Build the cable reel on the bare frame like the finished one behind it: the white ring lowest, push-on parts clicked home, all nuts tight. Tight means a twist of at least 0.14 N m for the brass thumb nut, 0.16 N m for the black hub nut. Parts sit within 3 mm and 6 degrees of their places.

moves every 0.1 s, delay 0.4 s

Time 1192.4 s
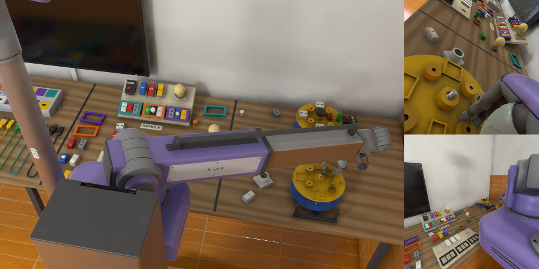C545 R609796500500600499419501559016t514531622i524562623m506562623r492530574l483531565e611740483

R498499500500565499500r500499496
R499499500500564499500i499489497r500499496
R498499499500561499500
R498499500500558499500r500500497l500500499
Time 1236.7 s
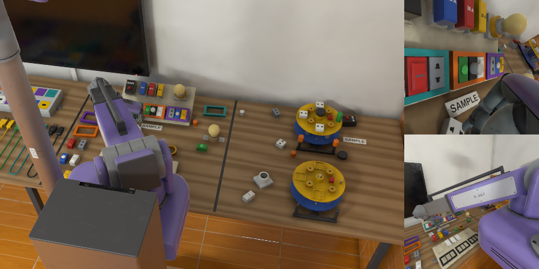C545 R430810576506598484595500532000t521545580i518550619m506536587r491531578l481532570e411751550

hold
R501497499
R501496499
hold
R501498500
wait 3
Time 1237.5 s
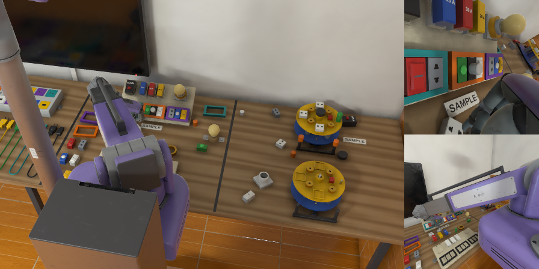C545 R430809576506598484595500532000t521545580i518550619m506536587r491531578l481532570e411750550

R500499499t500500502i500502501
Rt499498513i499516503m500506510
Rt496480535i500534504m499522527
Rt495458539i504543501m499552535l501500500
Rt495448527i504538496m501553526
Rt498465509i506522496m502546509
Rt499481500i504510497m502525500
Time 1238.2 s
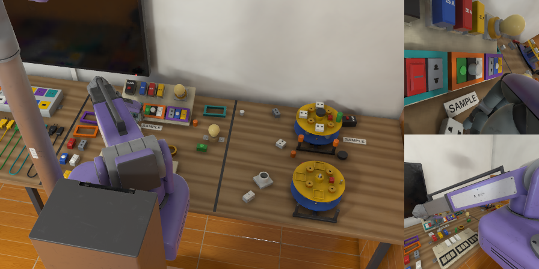C545 R430809576506598484595500532000t521544588i517559622m506539593r491531578l481532570e411750550

hold
hold
R501493499504493502500t500504500i500496501m500496500
R501487499509486504500t500508500i500493502m500492500
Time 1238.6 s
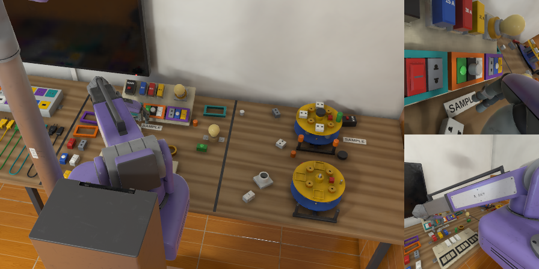C545 R430809576506598484595500532090t516495623i522602620m506598624r491531578l481532570e411750550

R502482497512481506500t500511500i500491503m500489500
R502483498511482506500t499511500i500493502m500489500
R502488498507488504500t499511500i500494502m500489500
R501494499504495502500t500511500i500493501m500489500
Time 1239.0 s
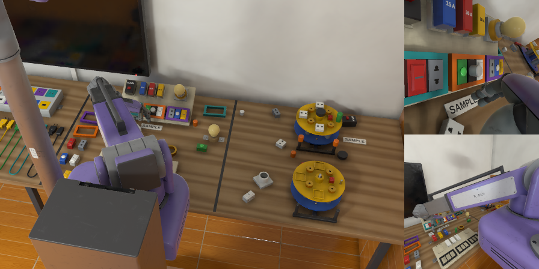C545 R430808576505599485594500534093t515492622i524603619m507604623r491531578l481532570e411750549

Rt500509500i500491501m500489500
Rt500506500i500489501m500489500
Rt500505500i500489500m500495500
Rt500505500i500490500m500494500
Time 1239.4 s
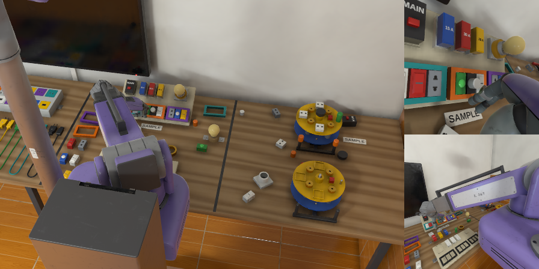C545 R430803576501600499584500554072t515505622i524593622m507590623r491531578l481532570e417744537

Rt500505500i500493500
Rt500505500i500498500
Rt500500499i500498500
Rt500501500
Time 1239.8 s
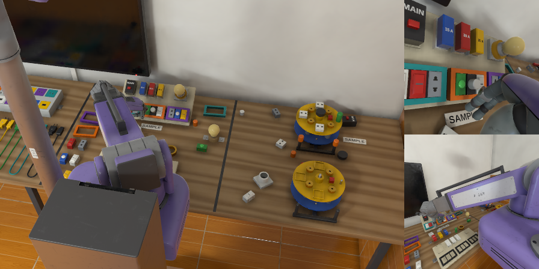C545 R430802576500600500584500555048t515515622i524579623m507578623r491531578l481532570e417744536

Rt500499500
Rt500505499i500497499m500497499r500500499l501500499
Rt500502500i500500499m500499500r500499500l501500500
Ri500501500r500499500
Rm500501500r500500501
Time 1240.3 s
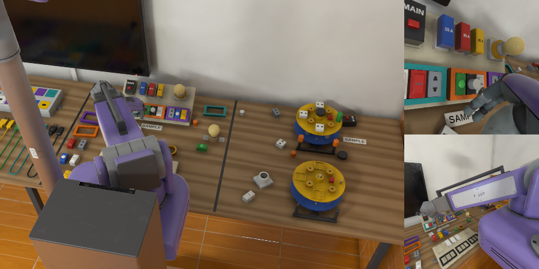C545 R430802576500600500584500555038t515520622i524573623m507574623r491531578l481532570e417744536

hold
R501500500
R501507500r500500499
R501515500500499500500
R501521499
R501522499
R501522499
R501521500
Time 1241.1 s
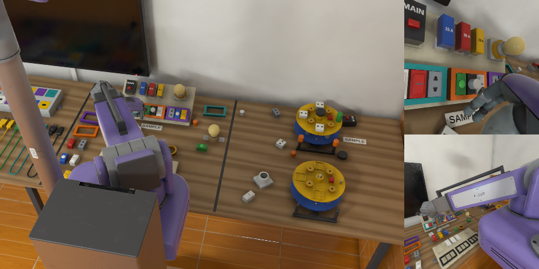C545 R430803576500600500584500555037t515521622i524574623m507573623r491531579l482532570e417744536

R501514500
hold
hold
hold
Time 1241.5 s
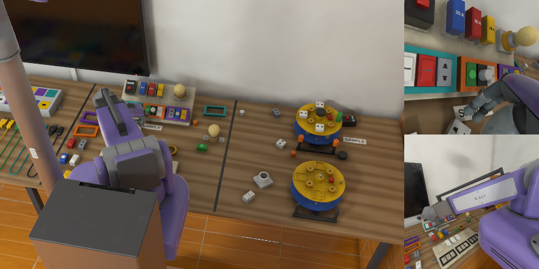C545 R431812576500600500583500555037t515521622i524574623m507573623r491531578l482532570e417752536

R501500499t500504500i500497500m500497500
Rt500505500i500495500m500495500
Rt500505500i500495500m500495500
Rt500505500i500494500m500495500
Rt500501500i500494500m500495500
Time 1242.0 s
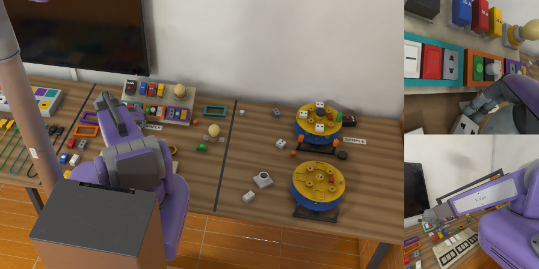C545 R431816576500600500583500555037t515521622i524574623m507573623r491531578l482532570e417755536

Ri500499500m500499500
Rt500507498i499498499m500498499r500500498l501500499
Rt501514496i499496499m499496498r500499496l501499496
Rt502516495i499494498m499494497r500499496l502499496
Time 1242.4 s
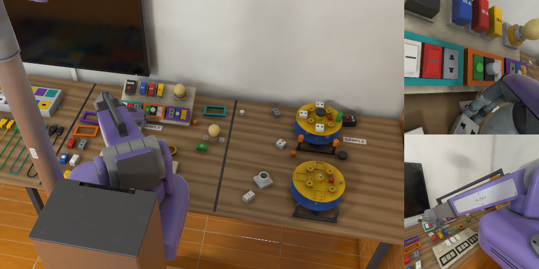C545 R431816576500600500583500555028t515526622i524569623m507569623r491531578l482532570e417755536

Rt502514496i499493499r500499496l502499496
Ri499491498m500492497r500499496l502500496
R500493500m500492498r500499496l501499496
R500482500t501514496r500499496l501499496
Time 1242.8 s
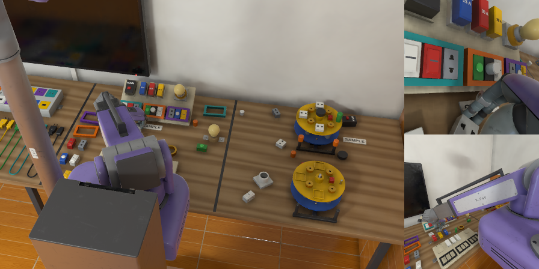C545 R431816576500600500583500555026t515526622i523568623m506568623r491531577l482532569e417755536

R503468500r500499496l500499496
R507455500
R519448502500498500500i499492499r500499496
R534448504500496500500r500499496l500501498
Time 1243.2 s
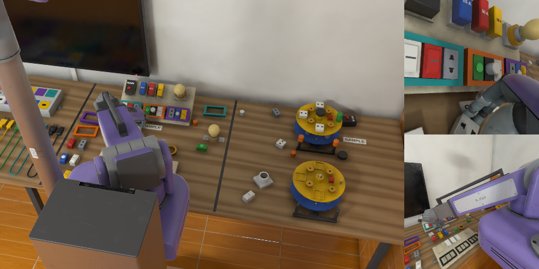C545 R431816576500600500583500555025t515527622i523567623m506567622r492530573l484531564e417755536

R549459505500494500500
R560474505500493500500r500500496
R566487503500492500500
R569495500500492500500
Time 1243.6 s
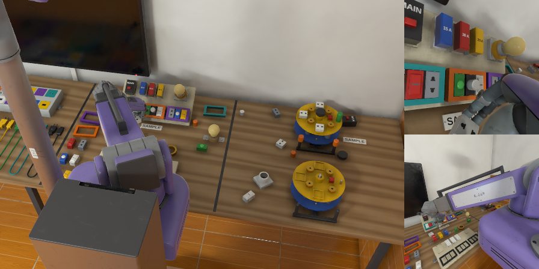C545 R433800577500600500583500556025t515527622i523567623m506567623r492529569l483530559e420742536

R570498496501492499500
R570500493501492499500
R570500491501492499500
R570500490500492499500
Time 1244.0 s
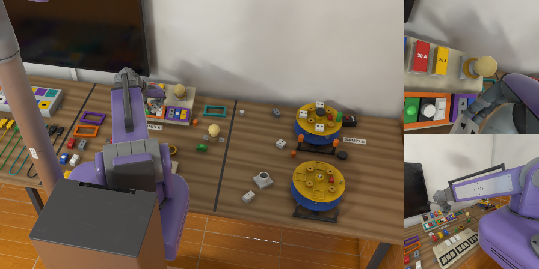C545 R451789578500600499579501562025t515527622i523567623m506567623r492528566l483531557e439732534

R570499488500492499500
R570499486501492500500
R569499483501492500500
R569500478501492499500
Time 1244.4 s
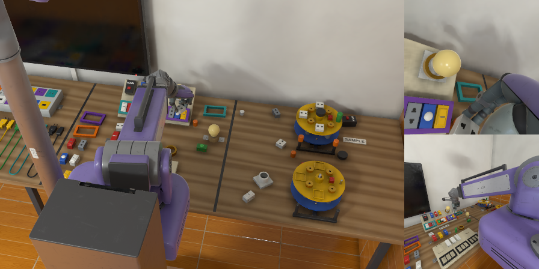C545 R477788576500600499571501570025t515527622i523567623m506567623r492528565l483531557e462731529

R566500473500492499500
R563499468500492499500
R561499464500492499500
R558499459500492499500
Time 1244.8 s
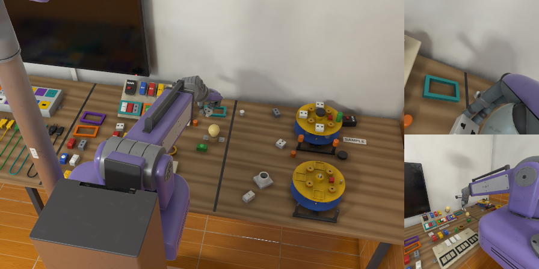C545 R507788570499600500562500578025t515527622i523567623m506567623r492528565l483531557e485731523

R556500455500491499500
R553500453500491499500
R551500452499492499500
R549499452499492499500
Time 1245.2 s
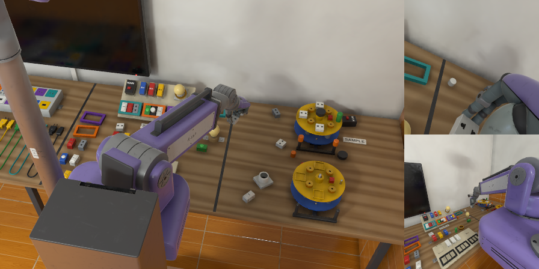C545 R531788559500600500553500585025t515527622i523567623m506567623r492528565l483531557e506731513

R548499450499492499500
R547499449500491500500
R545500447500492500500t500514496r500501498
R542500446499492500500
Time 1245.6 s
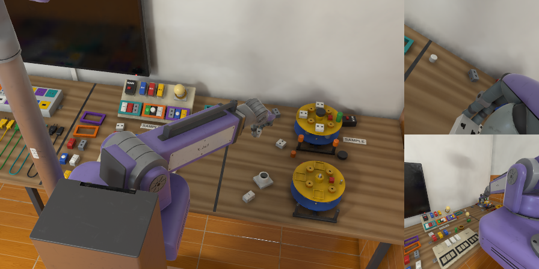C545 R551788541500600501544499590025t515527622i523567623m506567623r492528565l483531557e524732497

R538500445499492499500
R534500447499492499500
R526505456499494500500
R517513470499496500500
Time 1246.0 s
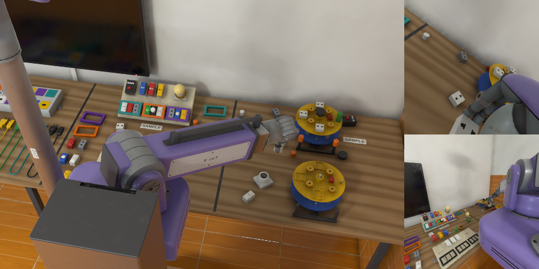C545 R569788521500600501533499594025t515527622i523567623m506567623r492528565l483531557e542732481

R508515484
R502510494
hold
hold
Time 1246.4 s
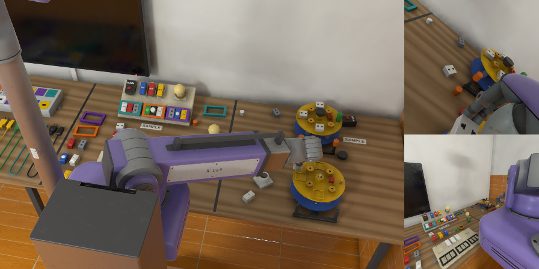C545 R581789501500600501524499597025t514527622i523567623m506567623r492529564l483531557e555733465

hold
R500499500
hold
hold
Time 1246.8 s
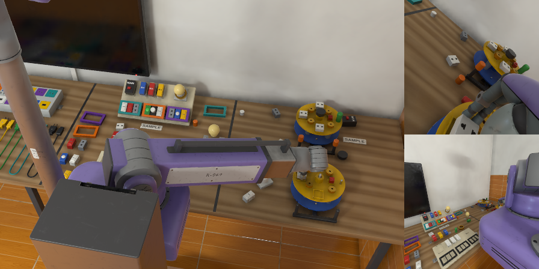C545 R584793497500600501522499597025t514527622i523567623m506567623r492529564l483531557e557736462

R499499501
hold
Rt502514496
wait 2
R500502500
R499504500501500501500
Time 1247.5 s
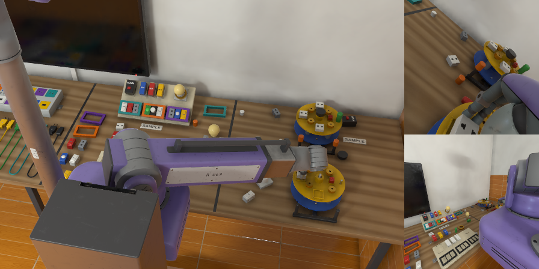C545 R583793497500600500522500597025t514527622i523567623m506567623r492529564l483531557e557736462

R499505500
R499504500501501501500
R500504500
R500504500501500500500
